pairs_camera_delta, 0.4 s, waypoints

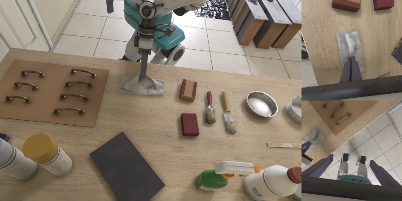R -203 -402 749, -8 55 83, -65 -66 37, 128. L -33 -114 805, -10 80 59, -4 59 -81, 2. Camera 666, 8 -55 -83

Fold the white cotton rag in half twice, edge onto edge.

R: position x=+0 y=+0 z=+0 | L: position x=+0 y=-2 z=+5 rotation rx=-0.2 ry=-0.1 rz=+0.1 grip=+2
